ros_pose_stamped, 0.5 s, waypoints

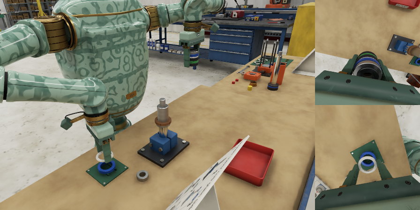R 302 -274 72, 0 -1 -100, -97 26 -1, 51. L 344 164 266, 0 0 -100, 1 -100 0, 56. Base. Camera 787 -565 510, -58 67 -46, 77 64 -4
right_pose: {position: {x: 0.3020, y: -0.2743, z: 0.0715}, orientation: {x: 0.608, y: -0.794, z: 0.004, w: 0.001}}
right_gripper: {position: 0.0511}
left_pose: {position: {x: 0.3441, y: 0.1643, z: 0.2664}, orientation: {x: -1.000, y: -0.005, z: 0.001, w: 0.002}}
left_gripper: {position: 0.0563}
base: {forward: 0.0000, left: 0.0000, turn_left: 0.000}

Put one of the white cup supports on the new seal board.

right_pose: {position: {x: 0.3014, y: -0.2744, z: 0.0508}, orientation: {x: 0.608, y: -0.794, z: 0.004, w: 0.001}}
right_gripper: {position: 0.0414}
left_pose: {position: {x: 0.3440, y: 0.1644, z: 0.2671}, orientation: {x: -1.000, y: -0.005, z: 0.001, w: 0.002}}
left_gripper: {position: 0.0463}
base: {forward: 0.0001, left: 0.0000, turn_left: 0.000}
